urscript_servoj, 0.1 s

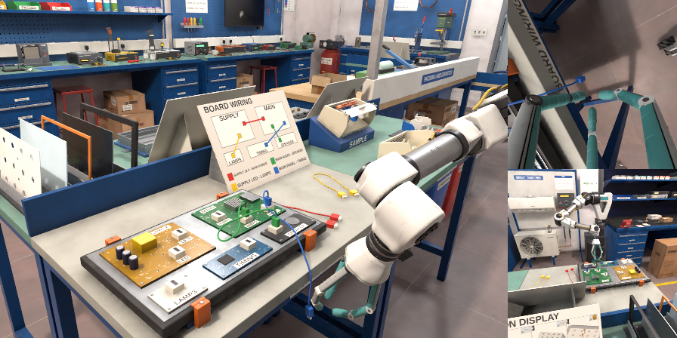R joints 46 58 -81 123 -153 78 136, 419 -228 834, 43 -14 -89, -37 87 -31, 26, tips 0 -19 199, 17 9 200, -17 10 200. Torso joints 482. Base. Camera 206 396 1377, 50 -78 -37, -84 -55 2
servoj([0.7980, 1.0048, -1.4167, 2.1489, -2.6780, 1.3609, 2.3814])
rq_move(218)
set_thumb([0.000, -0.019, 0.199])
set_index([0.017, 0.009, 0.200])
set_middle([-0.017, 0.010, 0.200])
set_torso([0.482])
set_base([0.000, 0.000, 0.0000])

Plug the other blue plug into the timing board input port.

servoj([0.7433, 0.9266, -1.4060, 2.0715, -2.8010, 1.4512, 2.6065])
set_index([0.017, 0.009, 0.199])
set_middle([-0.016, 0.010, 0.199])
